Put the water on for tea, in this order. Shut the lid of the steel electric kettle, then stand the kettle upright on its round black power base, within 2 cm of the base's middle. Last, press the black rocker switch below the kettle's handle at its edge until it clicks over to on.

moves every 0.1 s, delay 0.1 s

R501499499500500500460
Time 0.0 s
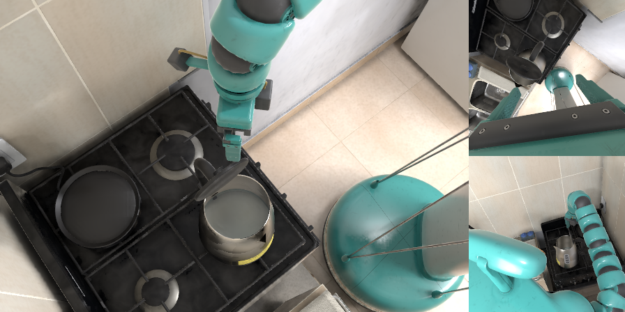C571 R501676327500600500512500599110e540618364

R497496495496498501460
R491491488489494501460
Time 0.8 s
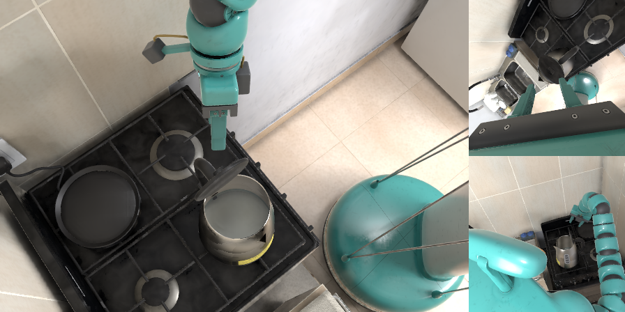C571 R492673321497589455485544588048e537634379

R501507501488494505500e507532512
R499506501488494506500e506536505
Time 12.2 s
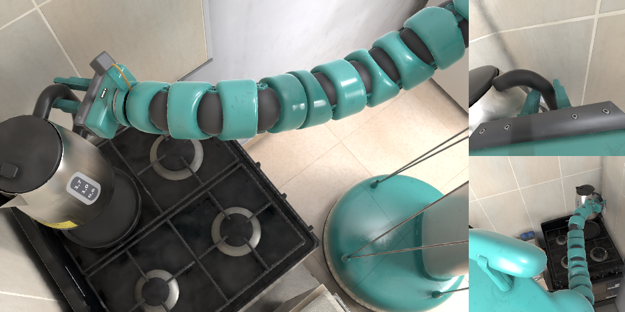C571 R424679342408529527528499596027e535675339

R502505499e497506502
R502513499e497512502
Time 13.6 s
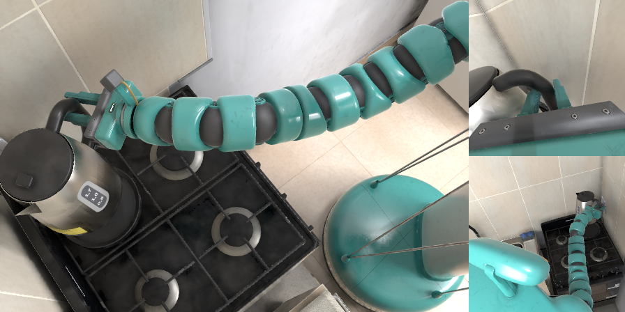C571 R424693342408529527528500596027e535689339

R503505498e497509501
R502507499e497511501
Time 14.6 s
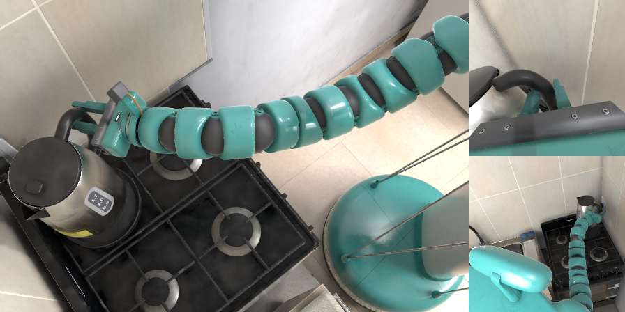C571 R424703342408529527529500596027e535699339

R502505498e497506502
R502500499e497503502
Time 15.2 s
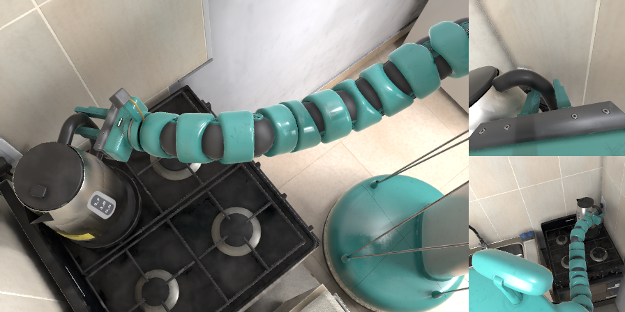C571 R424708342408529527528500596027e535703339

Re497506502
R503505500e497507503
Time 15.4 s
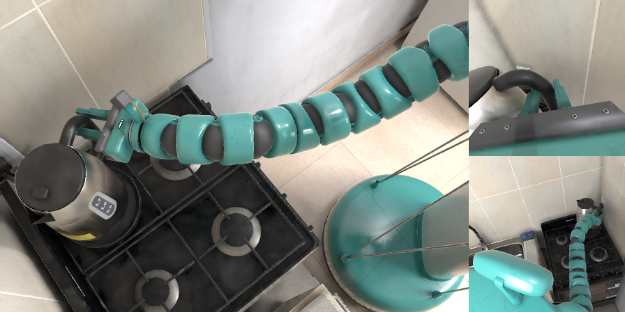C571 R424709342408529527529500596027e535705339

R503503498e497506502
R502504499e497506502
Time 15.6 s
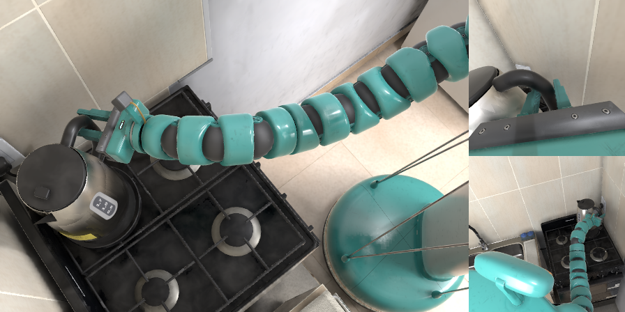C571 R424711342408529527528500596027e536706339

R502501500e496504502
R502500500e497503502
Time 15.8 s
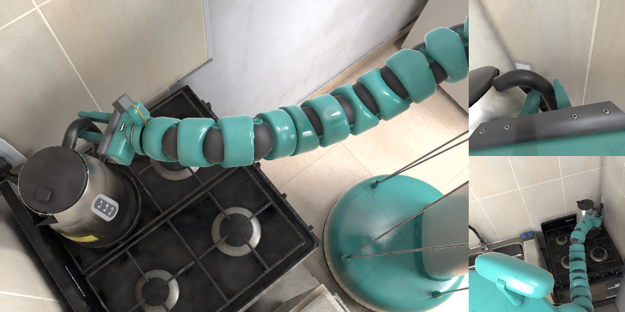C571 R424712342408529527529500596027e536707339

R502499499e496505501
R502506499e496511501
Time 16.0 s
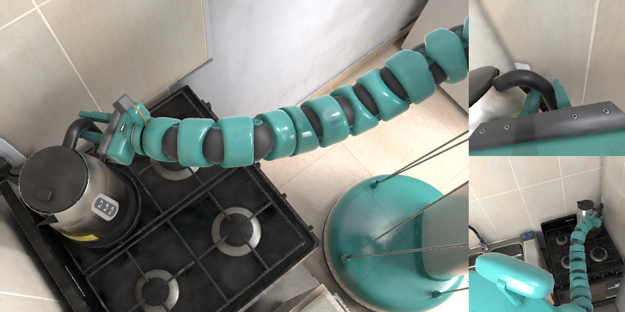C571 R424713342408529527528500596027e535708339

R502509499e497513501
R502506498e497507502
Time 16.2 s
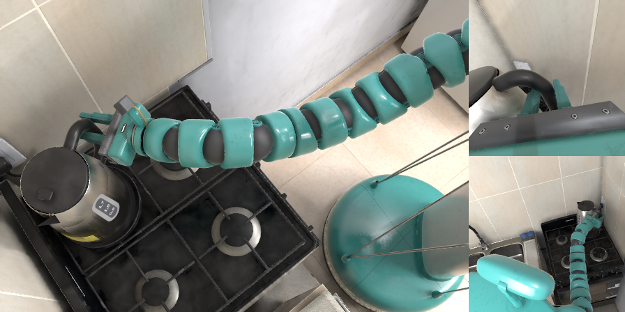C571 R424716342408529527528500596027e535711339

Re497501503
hold
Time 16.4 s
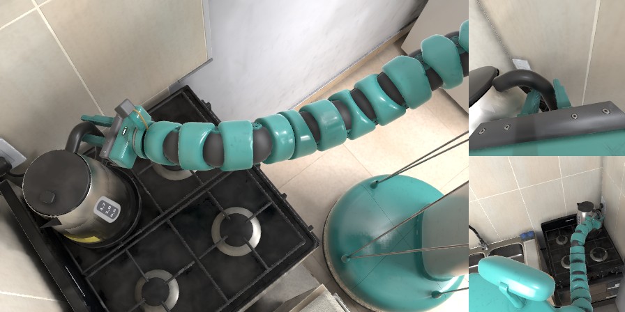C571 R424716342408529527529500596027e535712339

R502495499e497500502
R502496501
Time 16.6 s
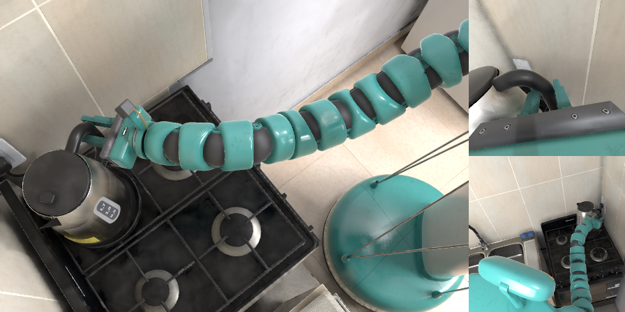C571 R424716342408529527528500596027e535712339

hold
R502500501
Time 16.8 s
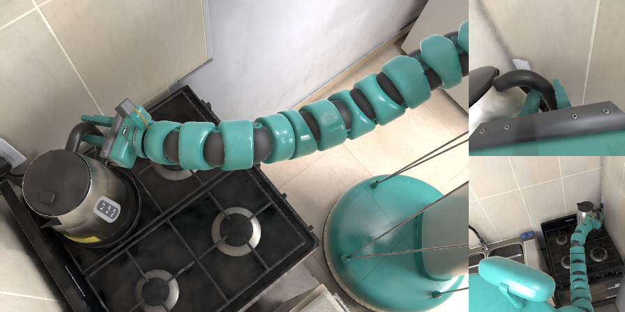C571 R424716342408529527528500596027e535712339

R502506502
R502512503
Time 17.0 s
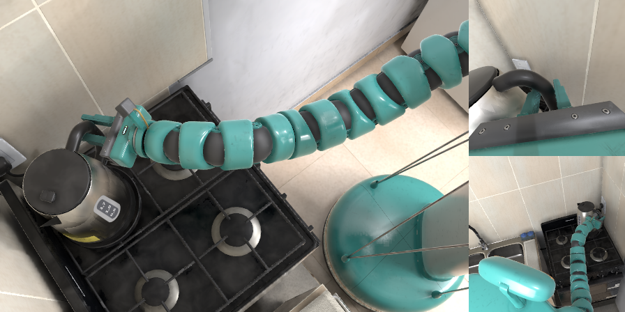C571 R424718343408529527528500596027e535713340

R502514504
R502513503
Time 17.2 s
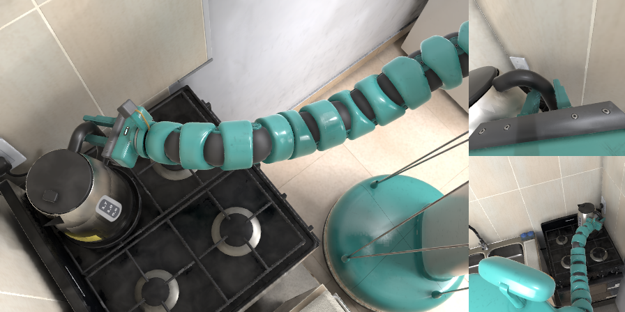C571 R424722344408529527528500596027e536716341

R503510502495500502500
R504506501494500503500
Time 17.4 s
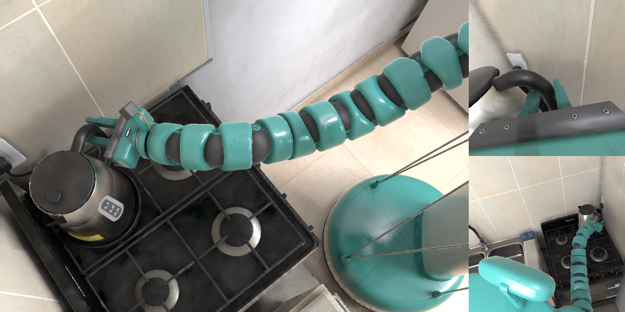C571 R424725344408529527528501596027e536718341

R505504503493500503500
R504501503494500503500
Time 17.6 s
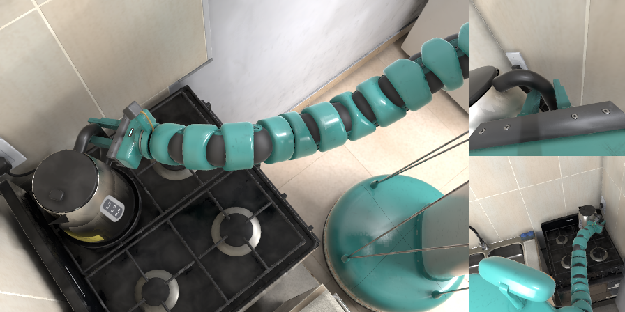C571 R425726345408528526528504596027e537720342

hold
hold
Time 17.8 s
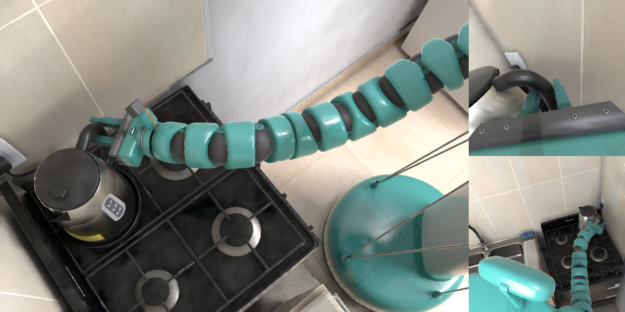C571 R425726345407527526528505596027e538721342

hold
R502499499501500500515
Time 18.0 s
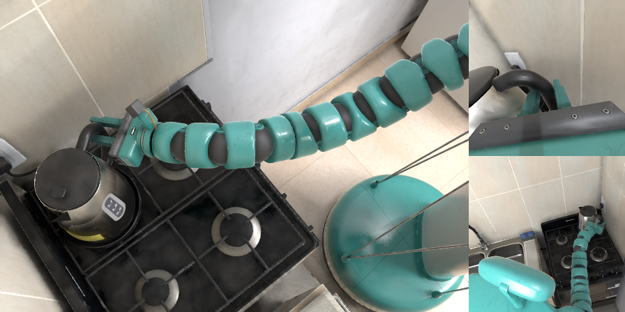C571 R425726345407527526528505596027e538721342

hold
hold
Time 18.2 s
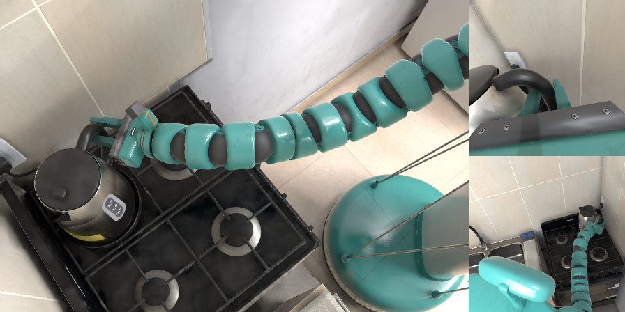C571 R425727346408527527528501596026e538721342

R501499499
hold
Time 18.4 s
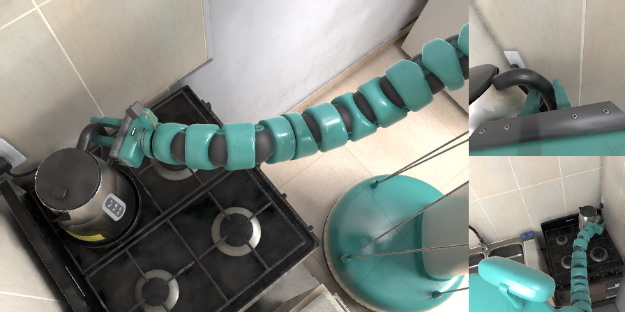C571 R425726345407527526528503596042e538721342

hold
R507500498
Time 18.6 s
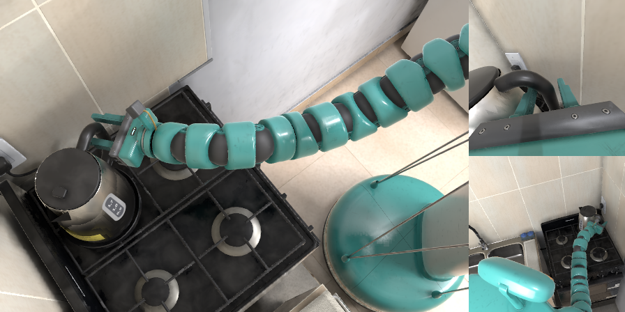C571 R425726345407527526528504596042e538721342

R518495494
R529494491499500499500
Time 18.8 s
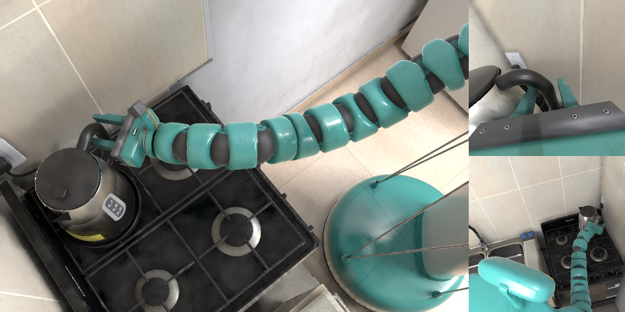C571 R428726344407527526528504596042e540723341

R536495491499499498500
R532506496499496494500
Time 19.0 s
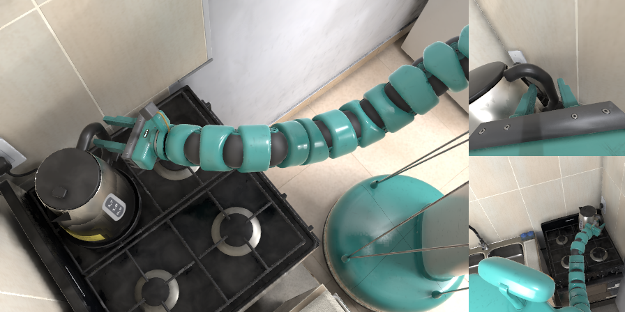C571 R436724343407529525527505596042e546726338

R520523503499493489500
R509533509499491486500
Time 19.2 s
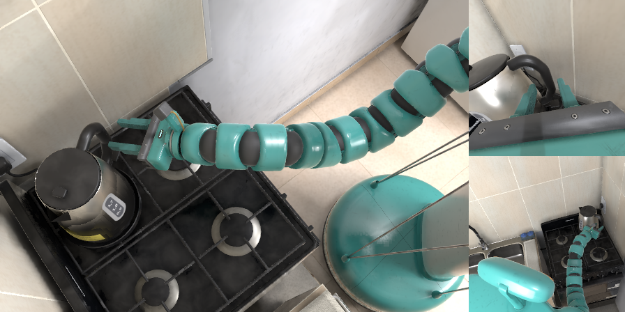C571 R440729343409536520522504597042e549728339

R503536511499490485500
R500534511499490486500
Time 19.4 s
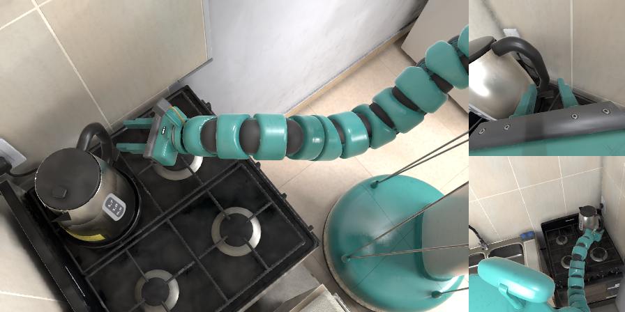C571 R441739346413548511514502599042e549728344

R499533511500490486500
R498531510500490486500
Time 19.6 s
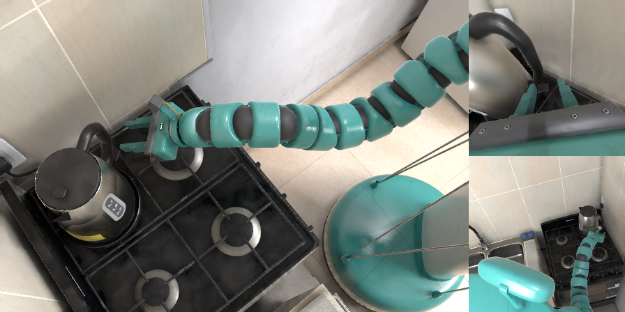C571 R440744348416554507509501600042e547727349

R498527509500491488500
R499518506500494492500
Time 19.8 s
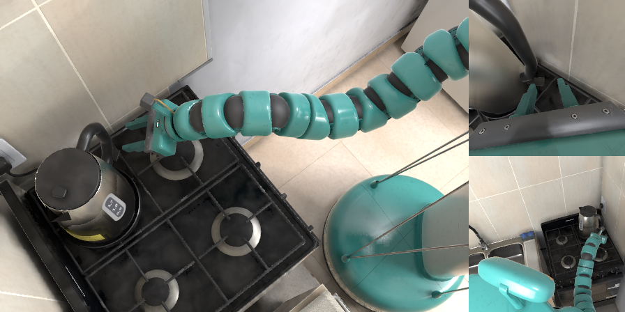C571 R439750350421562501502500600042e544726354

R500508502
hold
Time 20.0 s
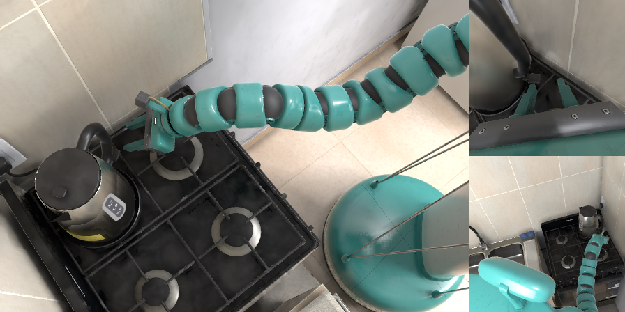C571 R439753351423564500500500600042e542725356

hold
hold
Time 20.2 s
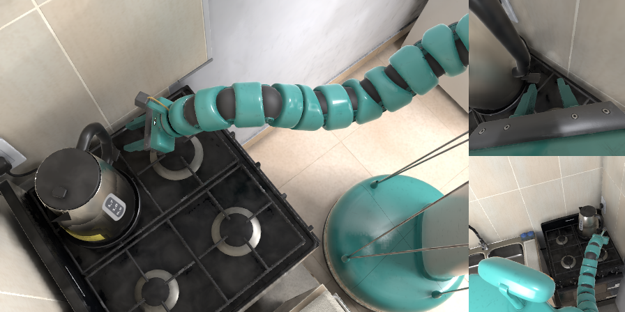C571 R439753351423564500500500600042e542725356

hold
R492501499
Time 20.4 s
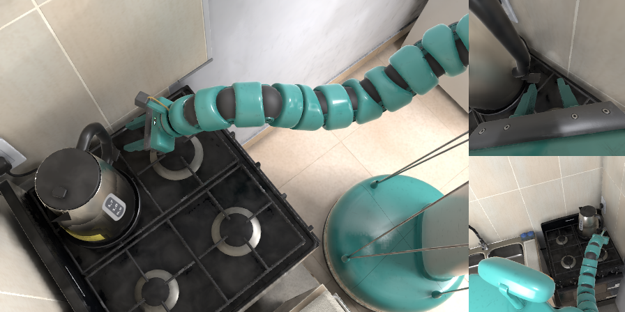C571 R439753351423564500500500600042e542725357

R484504499
R481504500
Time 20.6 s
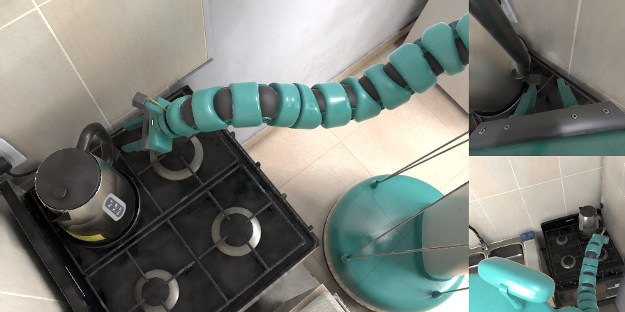C571 R435753351423564500500500600042e539723358

R483506500
R486504500500500500500
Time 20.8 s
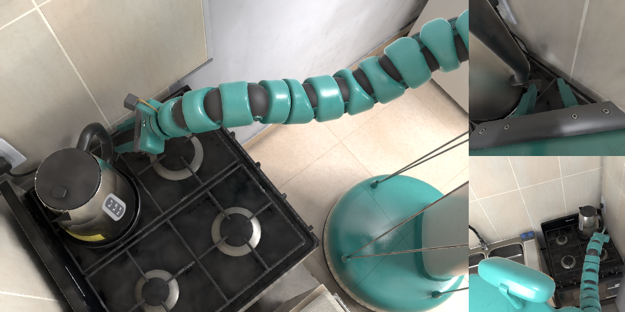C571 R431755351423564500500500600042e536721360

R492506499
R498509499
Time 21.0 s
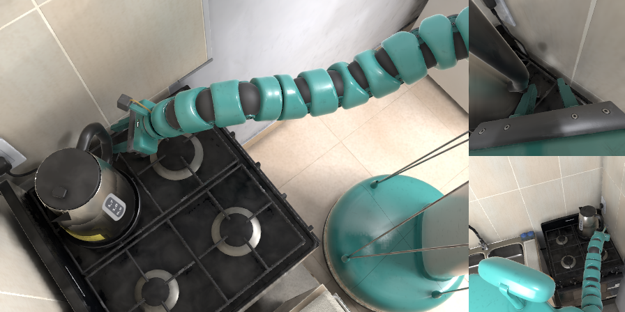C571 R429757351424564500500500600042e533719361

R500507500
R501506500
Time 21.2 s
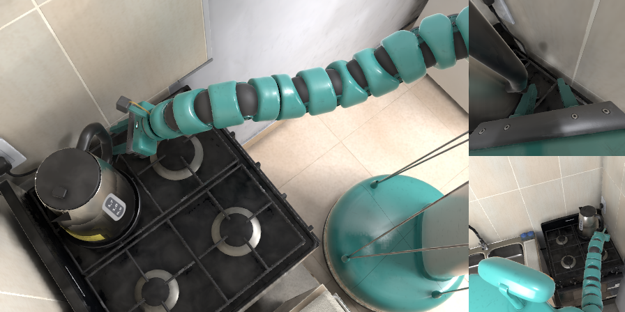C571 R429758351423564500500500600042e533720362

hold
hold
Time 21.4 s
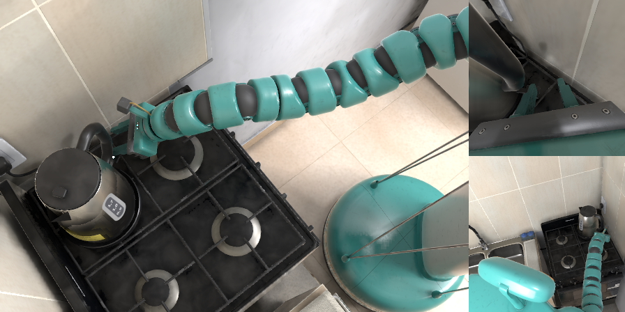C571 R429759351423564500500500600042e533720362

hold
R510492499
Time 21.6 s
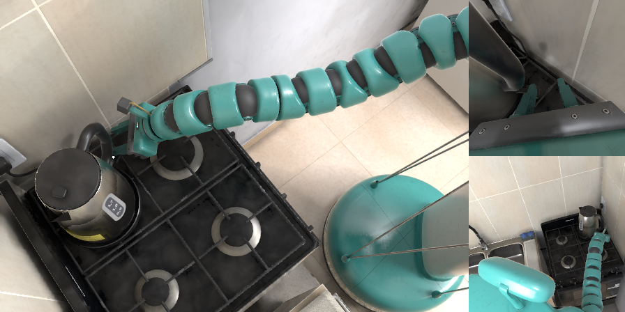C571 R429759351423564500500500600042e533720362

R521484498
R531477498
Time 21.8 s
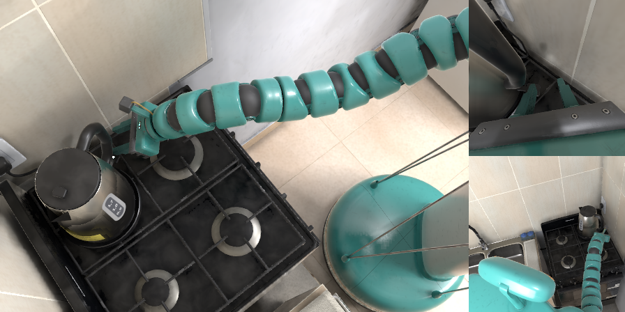C571 R433756351423564500500500600042e537722360

R536474497
R539471496
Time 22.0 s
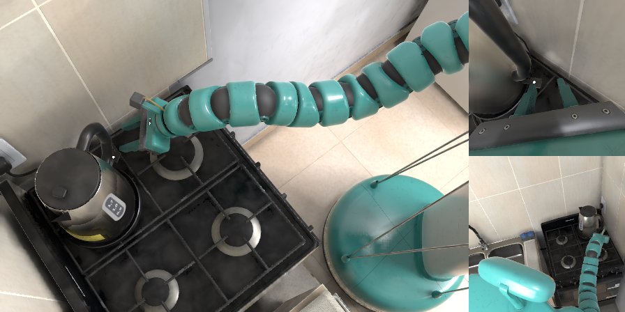C571 R441750351423564499500501600042e543725355

R540467493
R539466488
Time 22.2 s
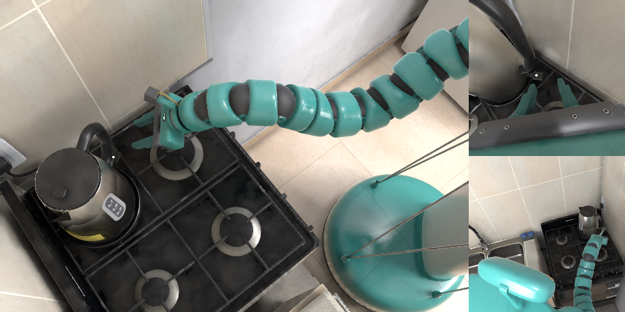C571 R449743350423564499500501600042e549725350

R536464483
R530469482e516485470
